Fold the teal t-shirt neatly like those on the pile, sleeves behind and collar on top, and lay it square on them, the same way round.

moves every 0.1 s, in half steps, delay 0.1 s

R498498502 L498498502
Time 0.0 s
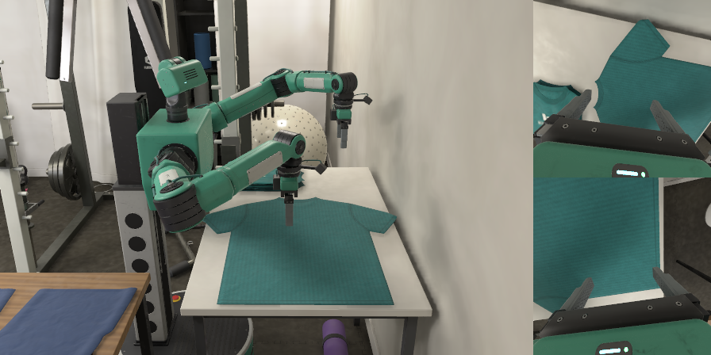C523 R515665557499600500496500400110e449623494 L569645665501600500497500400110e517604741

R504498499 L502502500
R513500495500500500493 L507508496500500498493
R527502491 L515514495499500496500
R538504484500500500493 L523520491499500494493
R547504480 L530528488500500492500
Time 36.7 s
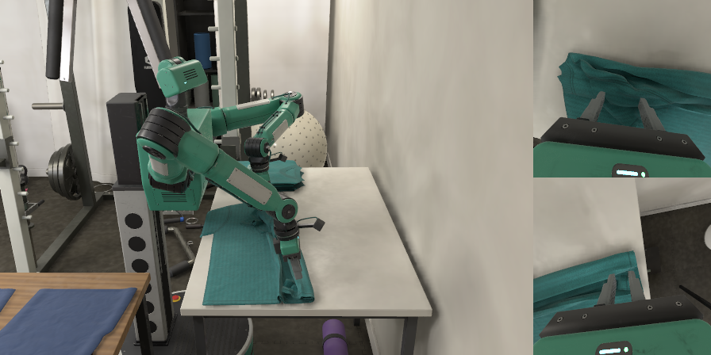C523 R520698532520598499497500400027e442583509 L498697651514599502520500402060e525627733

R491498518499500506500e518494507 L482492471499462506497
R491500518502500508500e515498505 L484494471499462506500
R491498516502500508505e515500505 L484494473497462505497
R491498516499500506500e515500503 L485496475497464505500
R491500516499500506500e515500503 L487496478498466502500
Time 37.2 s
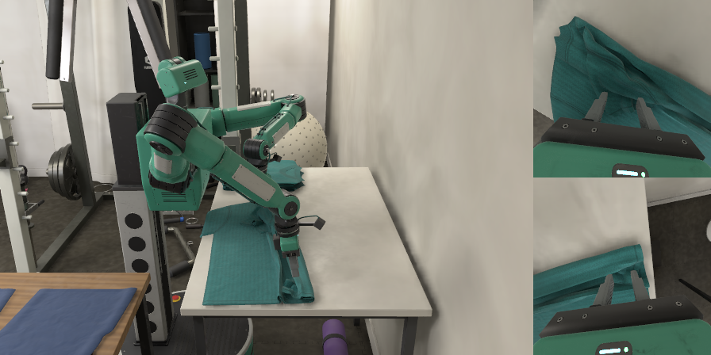C523 R518698536514599499497500400032e445582511 L494696643507600504552500415054e527628724

R493502514501500506500 L488500482498470502500
R494502511501500506503 L489504484496470503496
R494506511499500506500 L490508482496470503500
R492508512499500506500 L491510484496470503500
R494506509501500506500 L492510489498476500500
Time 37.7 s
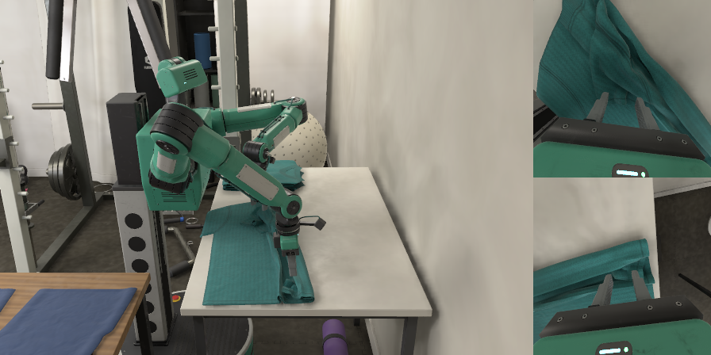C523 R517700538508600499497499400035e449582512 L492697638503600504574500433050e528630719

R495504507501500504500 L493508493498482500500
R497504507 L490506492498490500500e494462483
R497504507500500502500 L488506490498492502497e476376464
R495504505500500502503 L495506495498486500496e449308449
R493506506501500504500 L501508496498478498500e415288423
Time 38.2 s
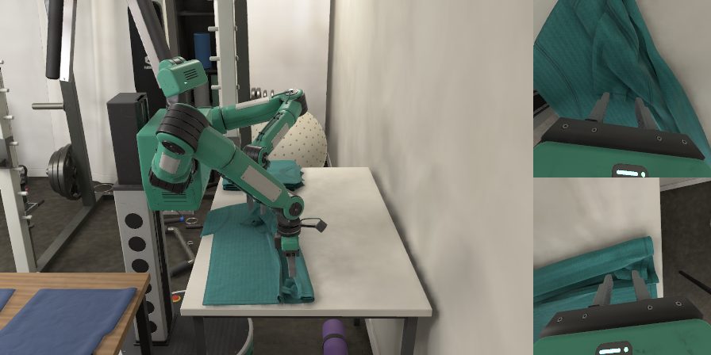C523 R516702540505600500497500400038e451583512 L490700636501600503582501442046e523608711

R494508509499500506500 L501510494496474501500e393312403
R496510509 L500510490496474501500e399368406
R496510509499500504500e513518491 L500510490496476499500e421420422
R497506507501500504500 L499510494496482501497e448458445
R497504505 L499506496498490500497e469478466
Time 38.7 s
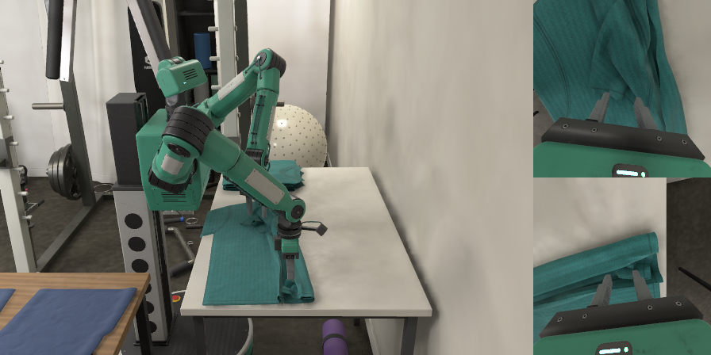C523 R515705541500600500497500400038e455585512 L489703633500600501592500461043e500576689

L498502498498494500500
hold
hold
L498500502
hold
hold
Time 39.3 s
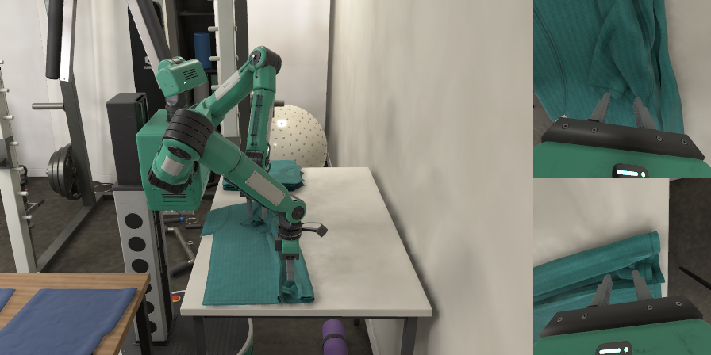C523 R515705542500600500497500400038e455585512 L489704633500600500593500463043e498575688

R498500500 L496500503500502500500
R496502501500500500503 L493504504500506500504
R494506499 L491508504500508500500
R492510500 L490510502500510498505
R492512500 L491512504500510498500
R494512499 L493512504500508500500
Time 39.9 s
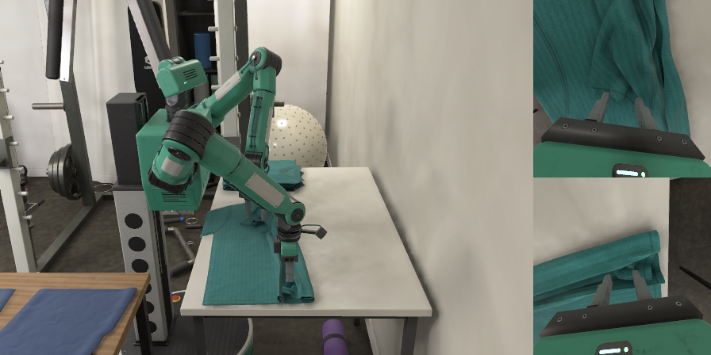C523 R514707541500600500497500400038e455586511 L488706633500600500590500457048e498576685

R496512499 L495512503500506500500
R498514500 L496512503500504500500
R498514500 L496514503500504500500
R498514500 L496514503500504500500
R498514500 L496514503
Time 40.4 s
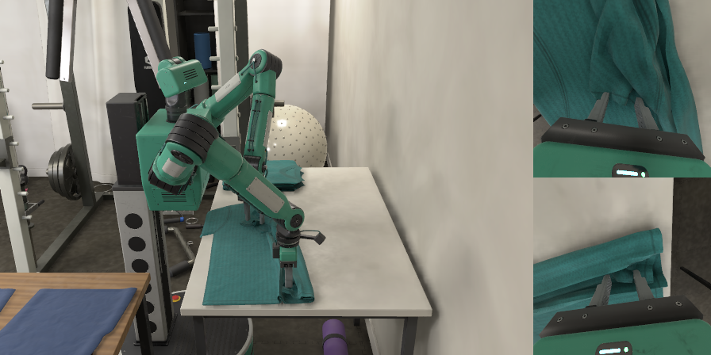C523 R514711541500600500497500400041e457588511 L487710633500600500588500453048e499578683

R496512503 L496512503500502500500
R498508502 L498510502
R498504502 L498506502
R498502500
hold
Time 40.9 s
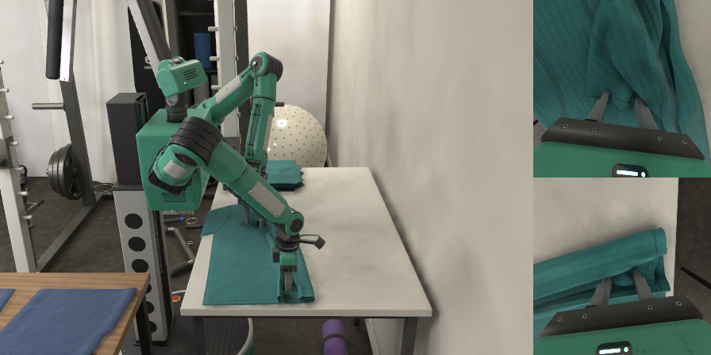C523 R513714541500600500497500400041e459589511 L487712634500600500588500452048e499579681

hold
R498498502500500500490 L498498502500500498490
R498498502500500500490 L498498502500500498490
L498500500500500500490
R498498502500500500503 L498500500
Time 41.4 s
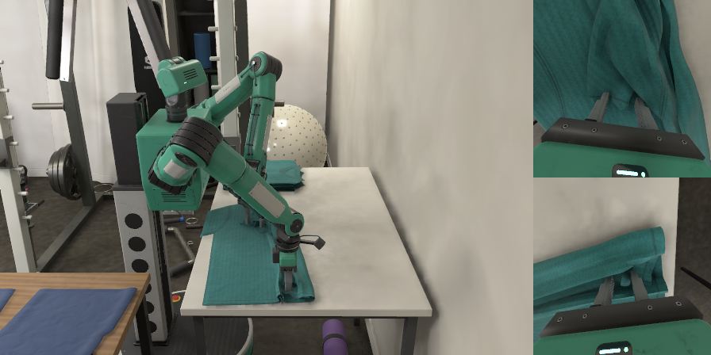C523 R513714540500600500497500400031e459590511 L487712634501600501588500452048e499579680

hold
hold
R498498500500500500490 L498498502500500500491
R498498500500500500490
R498498502500502500503
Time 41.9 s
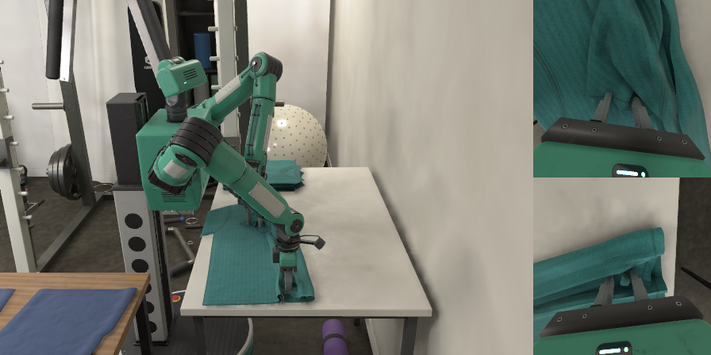C523 R513714540500600500497500400024e459590510 L487712634500600501588500452029e499579681

L498498502500500500503
hold
hold
R498498500498498500490 L498500500500500498490
R498498500498498500490 L498500500500500498490
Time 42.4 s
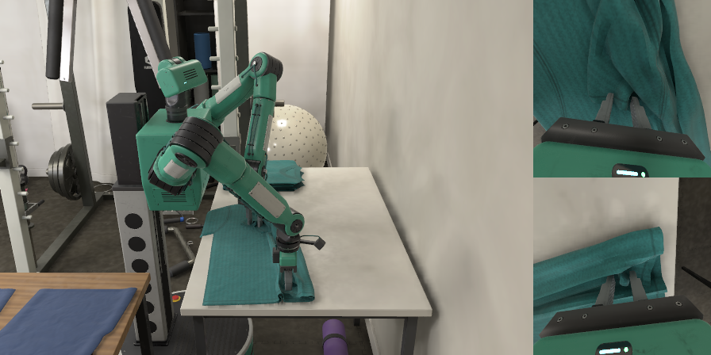C523 R513714541500600500496500400027e459590511 L487712634500600501588500452029e499579680

R498498502500500500500
R498498502500500500503
hold
R498498500500500500490 L498498502498500500490
R498498500500502500490 L498498502498500500490
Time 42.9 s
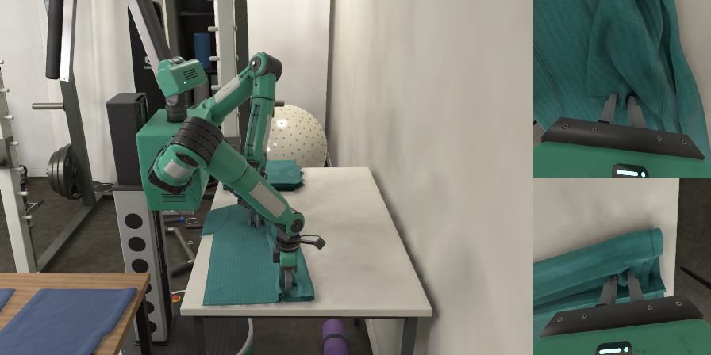C523 R513714541499600500497500400020e459590511 L487712633501600501588500452020e499579680

hold
R498498502500500498503 L498498500500500500504
R498498502500498498497 L498498500500500500496
R498498502500500500500
L498500502
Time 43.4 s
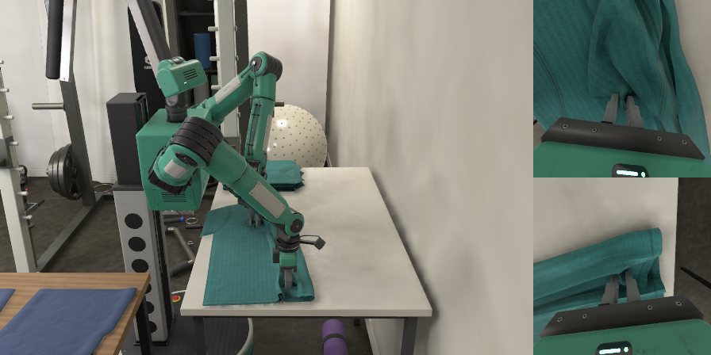C523 R513714540500600500497500400006e459590511 L487712633500600500588500452007e499579680

hold
hold
R498498500500500500495 L496498503500500500495
hold
hold
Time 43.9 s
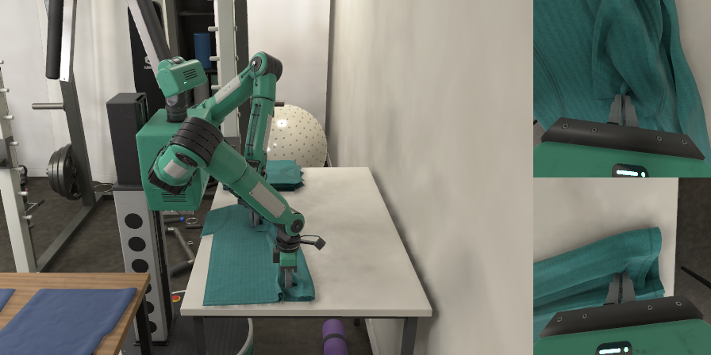C523 R513714540499600500496500400003e459590511 L487712634500600500588500452004e499579680

R496498503
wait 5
R498498502
hold
hold
R498494502 L500492502500502500500
R500490502e501496504 L502484502
R501482504e496492503 L502474502500504500500
R503476504e492492502 L505464503500506500500
